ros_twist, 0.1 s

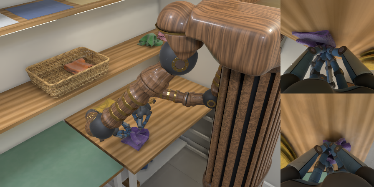R 556 -37 55, 2 5 -100, -61 79 2, 10, tips 0 -5 181, 8 6 182, 1 25 175, -6 6 181. L 577 62 54, -26 -67 -70, 69 38 -62, 4, tips 0 11 178, 16 -2 181, -1 -12 179, -5 0 177. Base. Camera -402 918 1196, 59 -59 -55, -72 -69 -3

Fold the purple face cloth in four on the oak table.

right_twist: {linear: {x: -0.045, y: -0.007, z: 0.044}, angular: {x: -0.13, y: -0.12, z: -0.01}}
right_gripper: {position: 0.000}
right_thumb: {thumb_x: 0.000, thumb_y: 0.000, thumb_z: 0.000}
right_index: {index_x: 0.000, index_y: 0.000, index_z: 0.000}
right_middle: {middle_x: 0.000, middle_y: 0.000, middle_z: 0.000}
right_ring: {ring_x: 0.000, ring_y: 0.000, ring_z: 0.000}
left_twist: {linear: {x: 0.000, y: 0.000, z: 0.000}, angular: {x: 0.00, y: 0.00, z: 0.00}}
left_gripper: {position: 0.001}
left_thumb: {thumb_x: 0.000, thumb_y: 0.000, thumb_z: 0.000}
left_index: {index_x: 0.000, index_y: 0.000, index_z: 0.000}
left_middle: {middle_x: 0.000, middle_y: 0.000, middle_z: 0.000}
left_ring: {ring_x: 0.000, ring_y: 0.000, ring_z: 0.000}
cmd_vel: {linear: {x: 0.000, y: 0.000}, angular: {z: 0.00}}
